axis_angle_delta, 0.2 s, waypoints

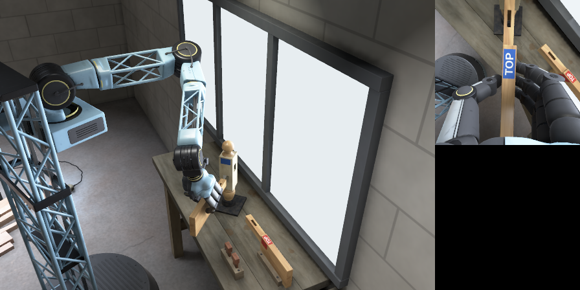R 334 -459 217, 34 12 -93, 38 -93 2, 18, tips 0 -21 175, 30 20 178, 0 20 178, -30 20 177. Camera -469 -1340 1221, 60 60 -54, 70 -72 -2

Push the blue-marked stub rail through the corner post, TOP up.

position: 0.8 0.4 -0.1; rotation: -0.69 0.13 0.71 0.7; gripper: 0.3; thumb: 0.0 2.4 -1.1; index: 0.0 -1.5 -0.5; middle: 0.0 -1.5 -0.5; ring: 0.0 -1.3 -0.5
